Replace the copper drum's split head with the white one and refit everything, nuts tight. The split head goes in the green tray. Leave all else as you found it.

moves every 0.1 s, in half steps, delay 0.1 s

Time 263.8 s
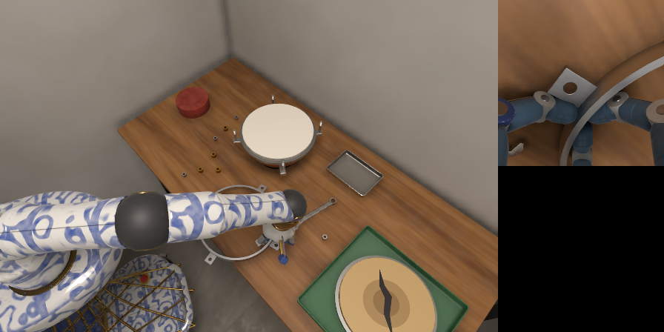C556 R500723329484598507411482541007t500486633i509506634m492506634e449618297

R501500498t500501500m503497499
Rt500507496i492494492m508494492
Rt500513491i485490484m515490484
Rt500516488i480487478m520487478
R500496500499500497500
R499484502497500493500t500516488i481487480
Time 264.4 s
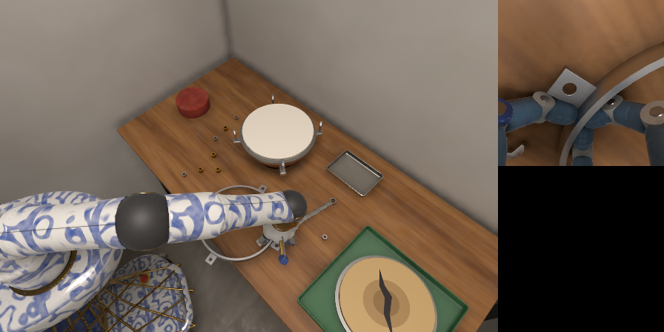C556 R500724329485599507411484542002t500487632i506505632m495504632e449617297

R499470502493500491500
R496456502491498488500
R492444505490498482500
R488430509486500477500
R483422513483500474500
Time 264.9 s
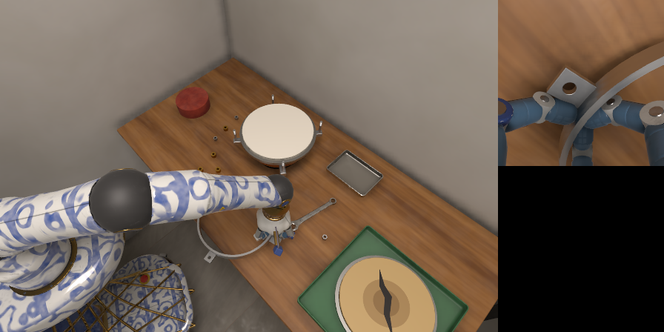C556 R500714329498600499409499542001t500487632i506505632m495504632e445604299

R476418516480500472500
R472416520478500471500
R465416523478500471500
R461420526479500469500
R458424528479500469500
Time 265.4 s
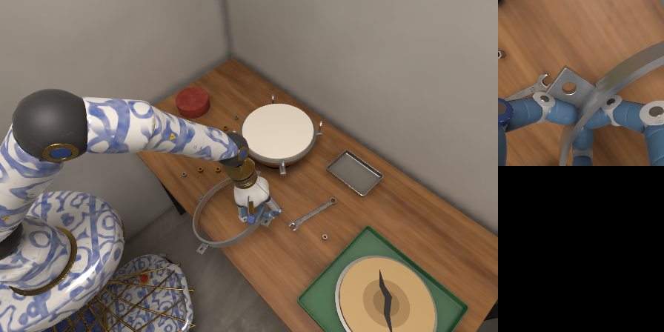C556 R493692333527594481414533540001t500488632i506505632m495504632e429579315

R454430531478500471500
R448434532476500470500
R444436536477500468500
R441442540479500469500
R439448540479500469500e446490535
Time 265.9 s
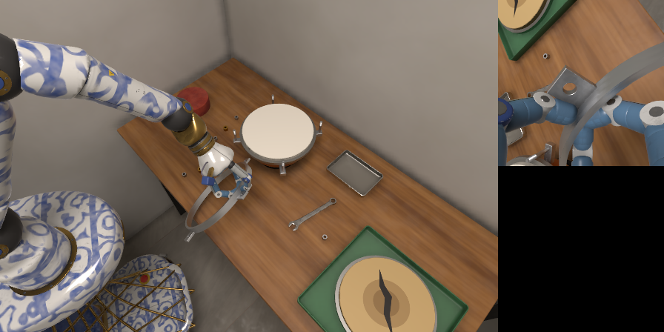C556 R480673342554577464429564530001t500488632i506505632m495505632e406566331

R436454541479500469500e455498536
R432460543479502469500e458506543
R429466544479502469500e462514547
R428468546479500469500
R429466544481500473500
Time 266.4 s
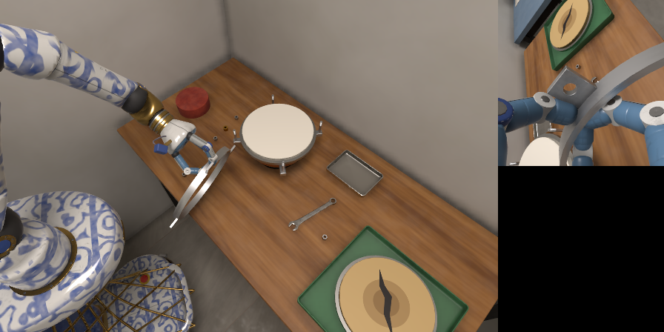C556 R461661354574546451454588514002t500488632i505505632m495505632e390566345

R437458539486502477500
R460438525491502488500
R481418512496502495500
R495410501
R499410502
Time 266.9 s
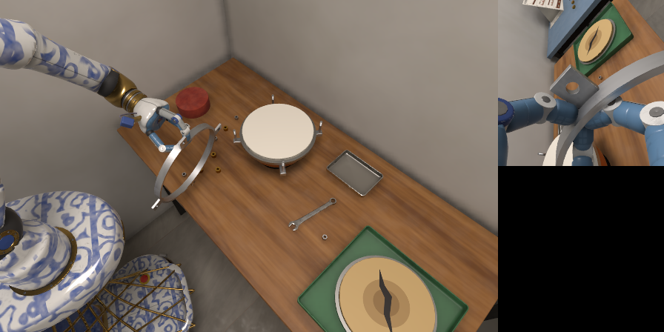C556 R452643359578534448465593508001t500488632i505506632m495505632e383562342

R499412502
R500414500498500499500
R500422500
R500434500
R500450500
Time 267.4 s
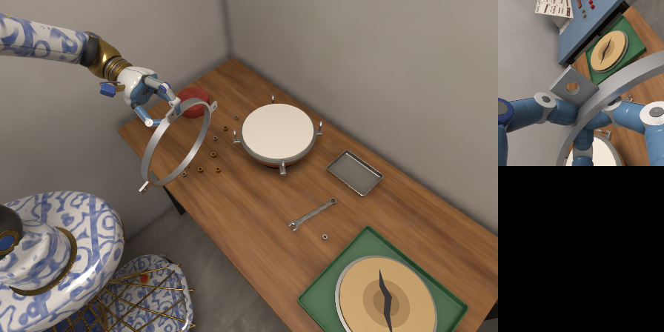C556 R452623360579534448465593507001t500488632i505506632m495505632e379557332

R498462499
R500478500
R500490500
hold
hold
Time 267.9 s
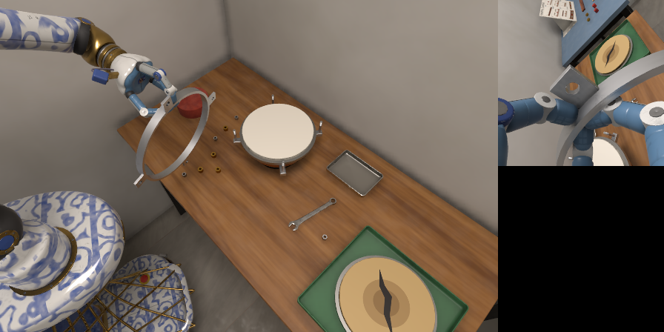C556 R452617360579533448465593507001t500488632i505506632m495505632e377555328

hold
hold
R498500499
hold
hold
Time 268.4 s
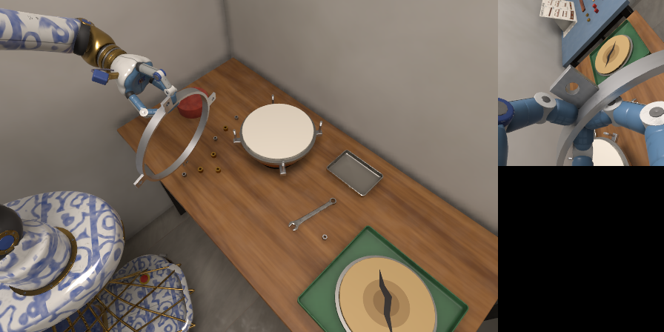C556 R452617360579533448465594507001t500488632i505506632m495505632e377555329

R498496499501500503500
hold
hold
B501499500
B505498500
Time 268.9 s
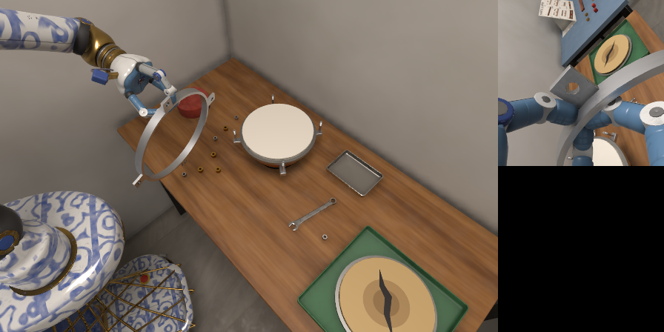C556 R452617360579534448465593507001t500488632i505506632m495505632e377555328

R500498500 B512495500
B518493499
B523490499
B529488500
R501498498 B533486500
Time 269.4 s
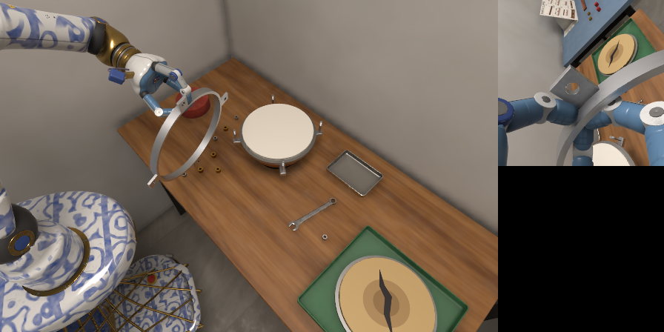C556 R463617359579534448465593507001t500488632i505506632m495505632e389555328

B537484499
B542483499
B544482499
B545481499
B546480499
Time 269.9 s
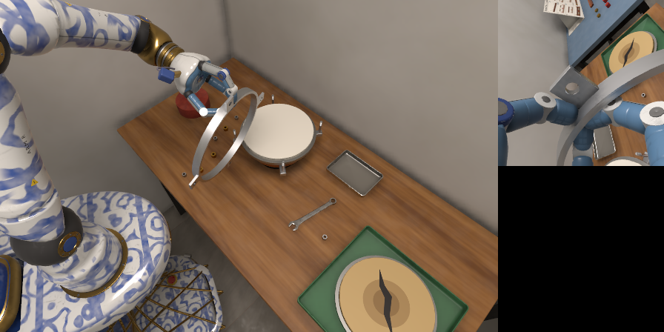C556 R486617358578534448465593507001t500488632i505506632m495505632e408555327

B546480499
B545481499
B544482499
B541483499
B539483499
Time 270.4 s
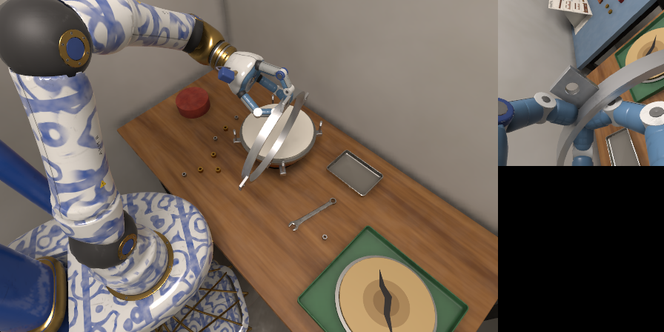C556 R513617356578534447465593507001t500488632i505506632m495505632e436555326

B534485499
B531487499
B525490499
B519492500
B513495500
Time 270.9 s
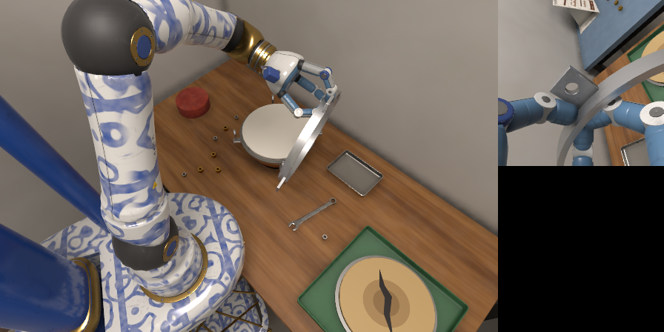C556 R531617355578534447465593507001t500488632i505506632m495505632e456555325

B507497500
hold
hold
hold
hold
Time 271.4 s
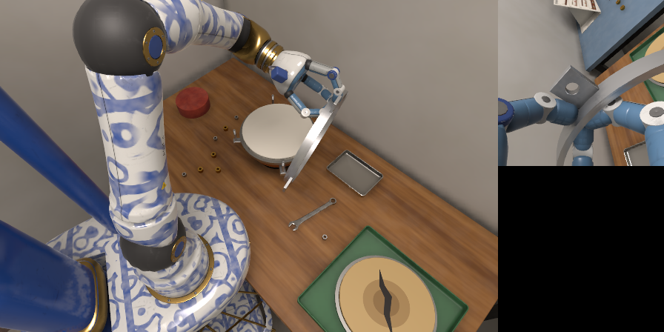C556 R534617355578534447465593508001t500488632i505506632m495505632e459555324

hold
hold
R490488508502496501500
R481480517501492503500
R467478527499488502500
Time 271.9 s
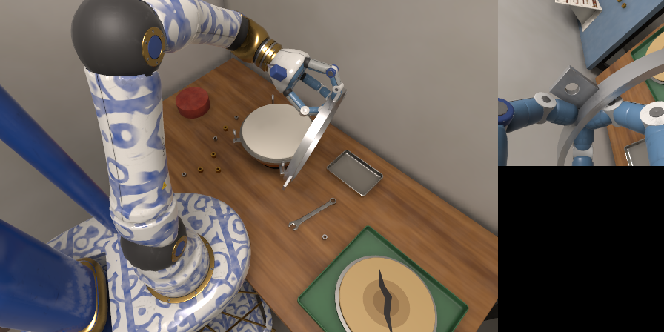C556 R533616356579534449465593507001t500488632i505506632m495505632e459555324

R456482539502486501500
R445486549502482501500
R437488555501478503500
R434492561501478503500
R433496562501478503500
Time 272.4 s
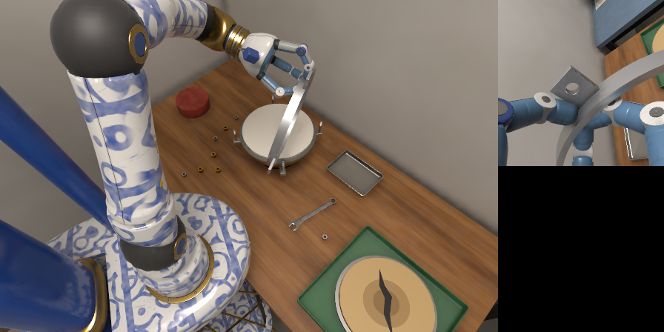C556 R517612371587534465463593500001t500488632i505506632m495505632e454554323

R433498562501478503500
R431500561501476503500
R431504561501476503500
R434506561501476503500
R434510561501476503500
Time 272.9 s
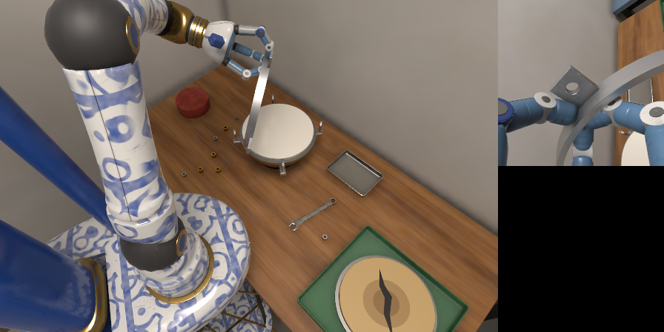C556 R499613389592535485463593492001t500488632i505506632m495505632e450555328

R435514559501478503500
R437522558501478503500
R444528551501478503500
R462538533501484503500
R482546515499490502500
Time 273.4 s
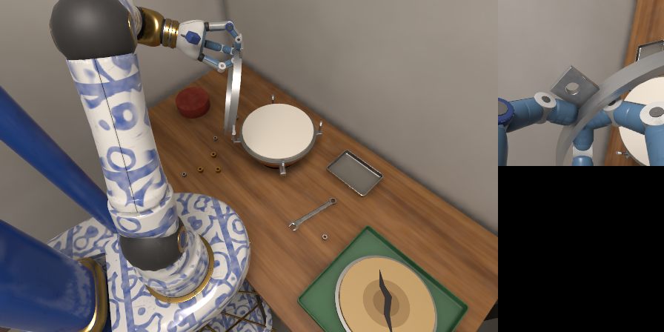C556 R484620404593536502465592486001t500488632i505506632m495505632e447558334

R494542506499494502500
R498530499
R499514497
hold
hold
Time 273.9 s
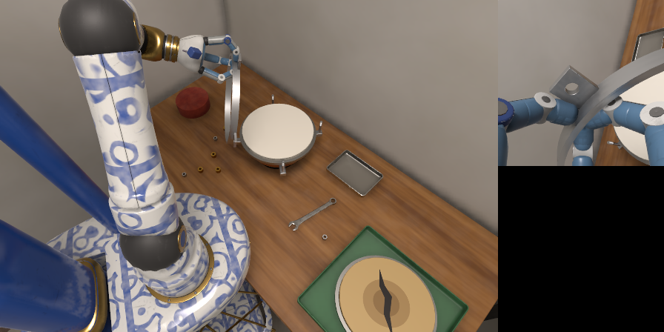C556 R483628405593536505465592484001t500488632i505506632m495505632e446561339

hold
hold
hold
R501496498
hold
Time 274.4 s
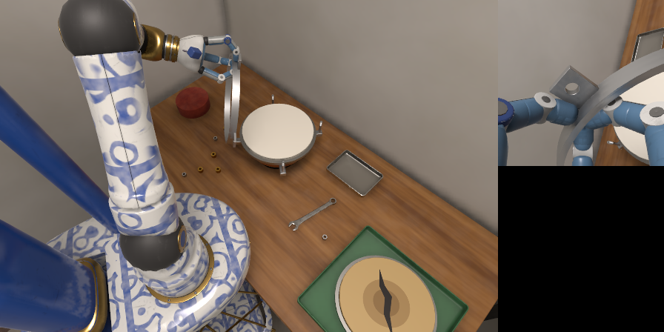C556 R483628405593536505465592484001t500488632i505506632m495505632e446561339

hold
hold
R505498499498500503500
R514498497499500506500
R521498496500500507500
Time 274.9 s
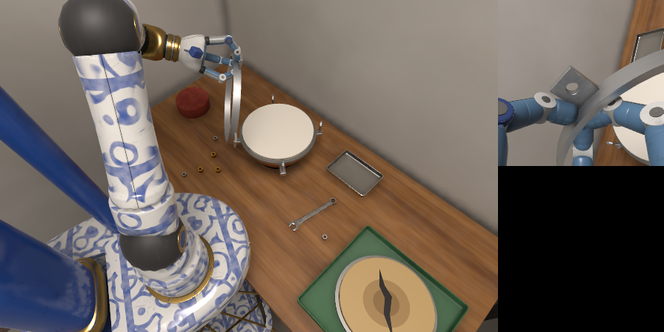C556 R485628405592538505463592484001t500488632i505506632m495505632e447560338

R525500496499500509500
R533502499498500511500
R540504499499500513500
R544508501499498518500
R547512503498498522500
